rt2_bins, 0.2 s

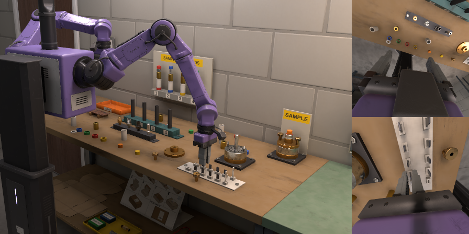R 264 -605 41, 0 0 -100, -99 15 0, 14. L 359 -4 307, 0 0 -100, 0 -100 0, 94. Base. Camera -957 -1215 646, 81 50 -30, 53 -85 2

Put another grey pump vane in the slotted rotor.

0 128 128 128 128 128 128 255 128 128 128 128 128 128 0 128 128 128
